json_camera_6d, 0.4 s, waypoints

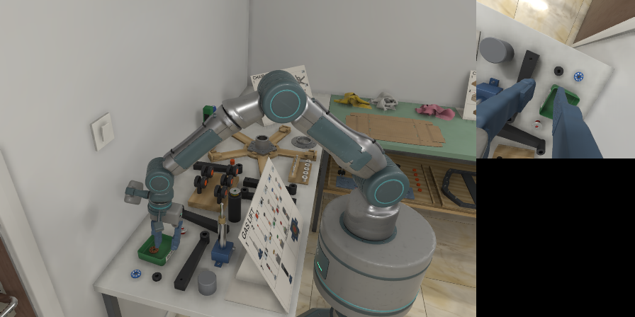R -235 254 1074, -11 84 53, -98 -18 8, 36. Base. Camera 908, 1 -86 -52
{"arm": {"position": [-0.235, 0.254, 1.074], "rotation": [-0.166, 0.506, -0.846, -0.980, -0.183, 0.083], "gripper": 0.036}, "base": [0.000, 0.000, 0.000]}

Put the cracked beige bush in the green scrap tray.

{"arm": {"position": [-0.135, 0.137, 1.058], "rotation": [-0.167, 0.512, -0.843, -0.985, -0.130, 0.116], "gripper": 0.032}, "base": [0.000, 0.000, 0.000]}
